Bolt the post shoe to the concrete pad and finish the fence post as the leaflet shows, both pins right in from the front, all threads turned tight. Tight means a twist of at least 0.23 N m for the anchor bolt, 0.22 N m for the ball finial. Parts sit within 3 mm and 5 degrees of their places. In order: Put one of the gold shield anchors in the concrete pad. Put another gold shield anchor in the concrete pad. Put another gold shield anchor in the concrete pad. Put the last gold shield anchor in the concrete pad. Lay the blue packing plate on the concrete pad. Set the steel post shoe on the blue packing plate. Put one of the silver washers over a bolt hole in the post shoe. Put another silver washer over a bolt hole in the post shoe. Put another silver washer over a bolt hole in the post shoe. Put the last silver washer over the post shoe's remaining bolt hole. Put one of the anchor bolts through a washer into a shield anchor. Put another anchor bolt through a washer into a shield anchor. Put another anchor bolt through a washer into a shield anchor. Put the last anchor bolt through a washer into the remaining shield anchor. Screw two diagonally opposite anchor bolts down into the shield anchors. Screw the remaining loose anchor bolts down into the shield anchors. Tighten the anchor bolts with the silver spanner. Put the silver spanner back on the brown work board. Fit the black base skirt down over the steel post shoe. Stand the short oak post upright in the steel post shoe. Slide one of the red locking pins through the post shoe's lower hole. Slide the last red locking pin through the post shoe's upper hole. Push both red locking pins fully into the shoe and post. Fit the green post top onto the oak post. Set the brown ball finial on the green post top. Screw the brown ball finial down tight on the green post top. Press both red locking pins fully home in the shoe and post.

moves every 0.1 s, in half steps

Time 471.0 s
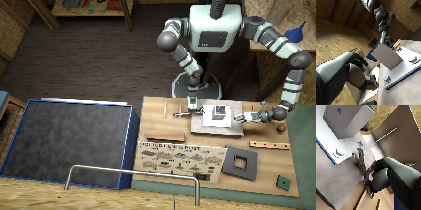C566 R529762351495600497499497400000t514534591i516543592m506537562r492534555e496659396 L586747328439579496579561505019t514483591i514438592m505464562r492466555e649690381

Rt501502498i501497498
R494496500498500490500t500498500i500502500 L501498514500492500500
R491492498497502479500t499490501i498511501m500500501r500500501 L505498525500484500500
R488490495497502473500t499485501i498518500m500500502r500500502 L508496536500478500500
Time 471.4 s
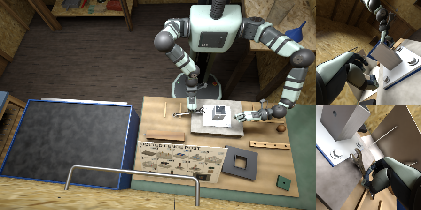C566 R529761351503600496498496400000t514531590i516546592m506536560r492534554e490659397 L586747330439579492578562510019t514483591i514438592m505464562r492466555e651685383

R487488494495502469500t500486500i498515500 L512496542500474500500
R487488494495502466500t500492500 L513498543498470499500
R488488492495502466500 L512500542498472499500
R488488492496502468500 L510500535500478500500
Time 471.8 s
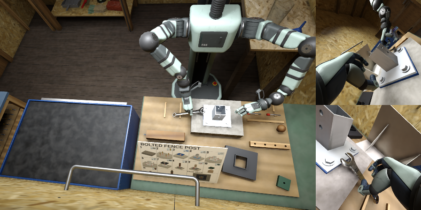C566 R527758349526596491495492400019t514518591i514561592m506536562r492534555e472664402 L589747338442579479574562525019t514483591i514438592m505464562r492466555e656675390

R490492494495502469500 L507500525501484498500
R492502493496502478500 L504498514
R494514498498500487500 L500498506500498500500
R497512500498500493500
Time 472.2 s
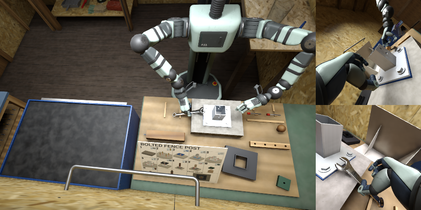C566 R525758347541591488493490401019t514517591i514561592m506536562r492534555e462671405 L590747341444579475573561531019t514483591i514438592m505464562r492466555e658673392

hold
hold
R500498503
hold
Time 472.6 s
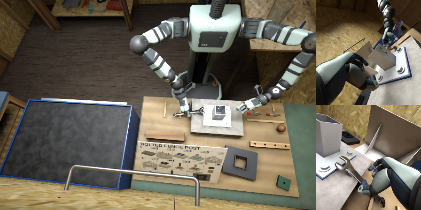C566 R525759347542590488492490401019t514517591i514561592m506536562r492534555e461672406 L591747341444579475573561531019t514483591i514438592m505464562r492466555e658673392

hold
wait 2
L499498502
L500498500
hold
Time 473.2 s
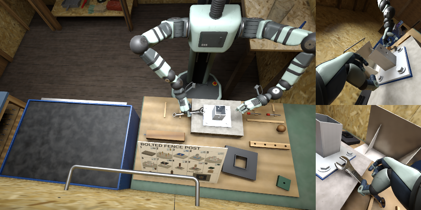C566 R525759347542590488492490401019t514517591i514561592m506536562r492534555e461672406 L591747341444579475573561531019t514483591i514438592m505464562r492466555e658673392

hold
hold
R500514503499500502500
R500528503496500502500
R500530503
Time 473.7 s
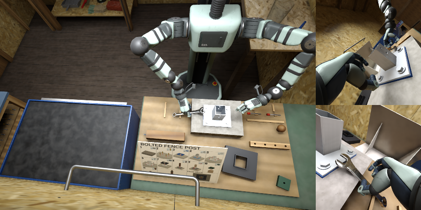C566 R525763347541590486493489401019t514517591i514561592m506536562r492534555e461674404 L591747341444579475573561531019t514483591i514438592m505464562r492466555e658673392

R500520503
R500516503
R500514503
hold
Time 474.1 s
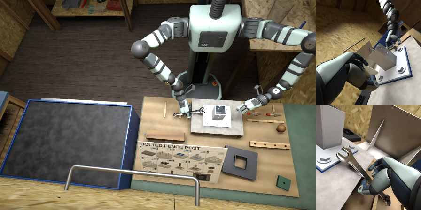C566 R525767347541590486493488401019t514517591i514561592m506536562r492534555e462677402 L591747341444579475573561531019t514483591i514438592m505464562r492466555e658673392

R499502502
Rt500502500i500498500
Rt500505500i500495500
hold
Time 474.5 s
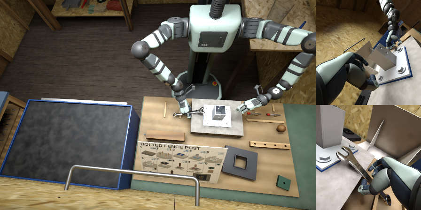C566 R525767347541590486493488401018t514518591i514560592m506536562r492534555e462678402 L591747341444579475573561531019t514483591i514438592m505464562r492466555e658673392

Ri501495500
Ri501495500
Rt501502500i501495500
Rt500502500i500495500
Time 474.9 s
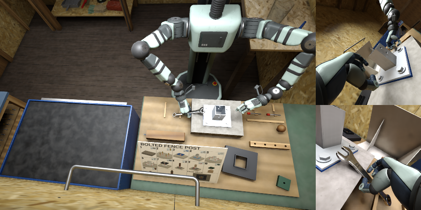C566 R525767347541590486493488401009t514523591i515553592m506536562r492534555e462678402 L591747341444579475573561531019t514483591i514438592m505464562r492466555e658673392

Rt500503500i500495500
Rt500503500i500495500
Rt500500499i500499499
Rt501503498i501497498m500500499r500500499
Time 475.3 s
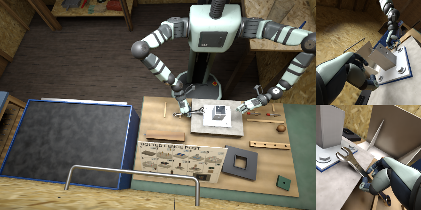C566 R525767347541590486492488401007t514524591i515550592m506536562r492534555e462678402 L591747341444579475573561531019t514483591i514438592m505464562r492466555e658673392

Rt501505497i501495496m500500497r500500497
R500498503t500506497i501494496
R500492503t500507497i501493496m500500497r500500498
R499486502m500500497r500500498
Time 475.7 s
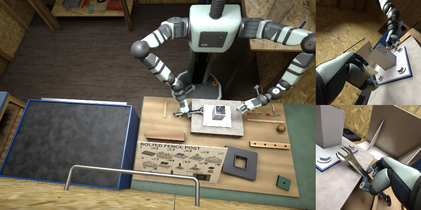C566 R525767347541590486493488401007t514524591i515550592m506537558r492534552e462677403 L591747341444579475573561531019t514483591i514438592m505464562r492466555e658673392

R499484502r500500498
R499484502t501507497m500500497r500500498
hold
R500496503m500500498r500500498
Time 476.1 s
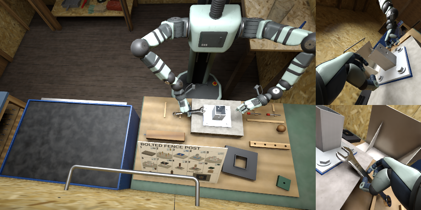C566 R525764347541590486492488401007t515524591i515550592m506537555r492534550e461676404 L591747341444579475573561531019t514483591i514438592m505464562r492466555e658673392

hold
Ri501493497m500501498r500501498
hold
hold
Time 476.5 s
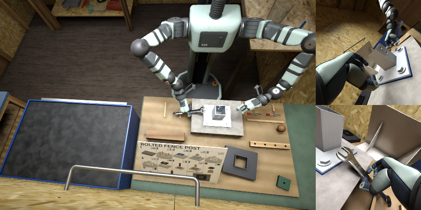C566 R525764347542590486493488401007t515524591i515550592m506538553r492535548e461675403 L591747341444579475573561531019t514483591i514438592m505464562r492466555e658673392

R500478500499496504500
R501462496499492510500r500501499
R504470493500484516500
R506484490502478523500
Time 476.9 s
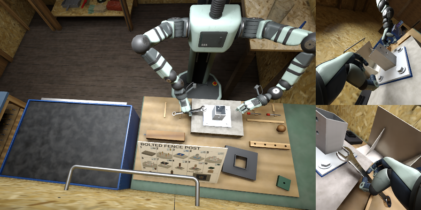C566 R526759346534593490503488401007t515524591i515550592m506538553r492536547e464670404 L591747341444579475573561531019t514483591i514438592m505464562r492466555e658673392

R508492488501474527500e532478488
R507492485499474528500
R506494487501474527500
R508494488501474527500
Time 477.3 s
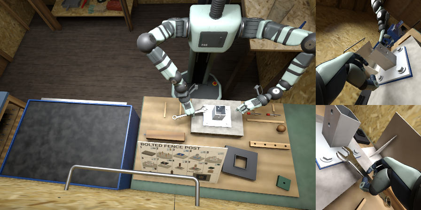C566 R527758342515599496525492403007t515524591i515550592m506538553r492536547e471665402 L591747341444579475573561531019t514483591i514438592m505464562r492466555e658673392

R506494490501474527500
R506498490499476526500
R504510493498484517500
R500518497501492508500
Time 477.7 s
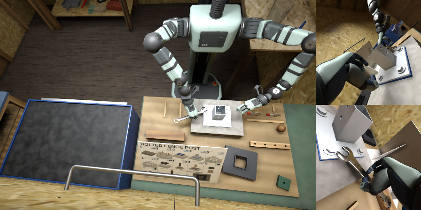C566 R528759340500600497540497408007t515524591i515550592m506538553r492536547e479662399 L591747341444579475573561531019t514483591i514438592m505464562r492466555e658673392

R499514502
hold
hold
hold
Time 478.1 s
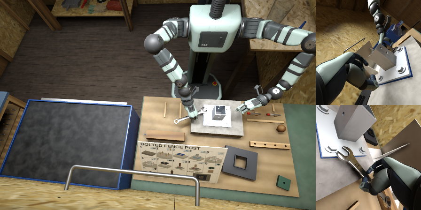C566 R528761340500600497540498408007t515524591i515550592m506538553r492536547e480663398 L591747341444579475573561531019t514483591i514438592m505464562r492466555e658673392

hold
hold
hold
R500498503498494499500
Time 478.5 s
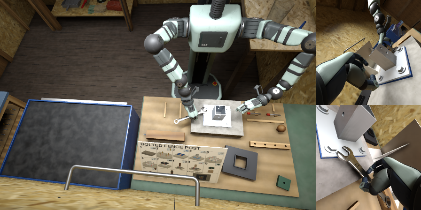C566 R528761340500600497541498409007t515524591i515550592m506538553r492536547e480663398 L591747341444579475573561531019t514483591i514438592m505464562r492466555e658673392

R502500501498490499500
R502500501
R500498503500498500500
R500498503
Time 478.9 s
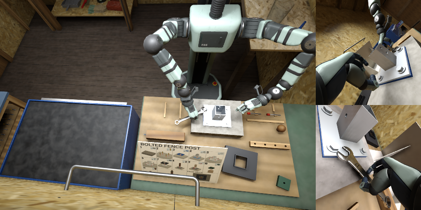C566 R528761340500600497544497410007t515524591i515550592m506538553r492536547e479664398 L591747341444579475573561531019t514483591i514438592m505464562r492466555e658673392

hold
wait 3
R502498504
R505500507500498500500
R505500507
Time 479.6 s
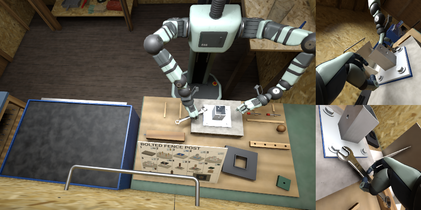C566 R529761341500600497545497411007t515524591i515550592m506538553r492536547e480664398 L591747341444579475573561531019t514483591i514438592m505464562r492466555e658673392

R503498505
R500498506
hold
R496498505
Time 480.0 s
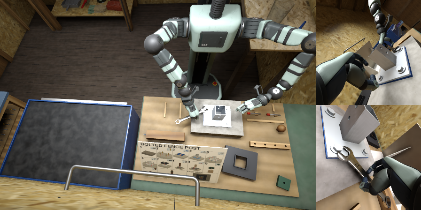C566 R529761341500600497545497411007t515524591i515550592m506538553r492536547e480664398 L591747341444579475573561531019t514483591i514438592m505464562r492466555e658673392

R496498507
R495498509500506500500
R495496512500512500500
R495496515500516500500t499507496
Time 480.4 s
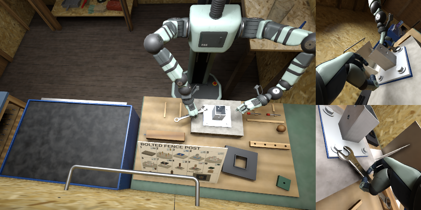C566 R529761343500600497540497408007t515524591i515550592m506538553r492536547e480663398 L591747341444579475573561531019t514483591i514438592m505464562r492466555e658673392

R496498517500518500500
R496498517500518500500
R497498516500516500500
R498498511500510500500
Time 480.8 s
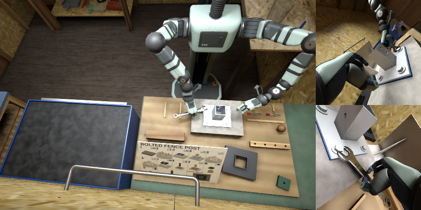C566 R528761346500600497528497404007t515524591i515550592m506538553r492536547e482661398 L591747341444579475573561531019t514483591i514438592m505464562r492466555e658673392

hold
hold
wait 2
R500498506498504499500t499510495i502489494
R502498510498508499500t500512494i503487492
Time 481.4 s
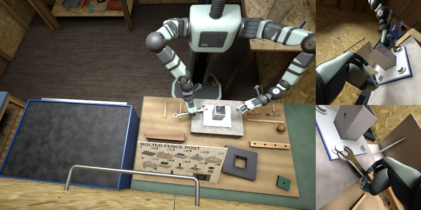C566 R528761346500600497526497404007t515524591i515550592m506538553r492536547e483661398 L591747341444579475573561531019t514483591i514438592m505464562r492466555e658673392

R505498510500506500500t500513494i503486492
R506498508500504500500
R505498507
R502498507500502500500
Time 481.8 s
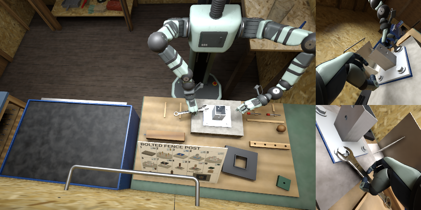C566 R530761348500600497523497403007t515524592i515550592m506538553r492536547e485660398 L591747341444579475573561531019t514483591i514438592m505464562r492466555e658673392

R501498508500506500500
R498498511500512500500
R495496515500518500500e514500496
R496496517499522502500
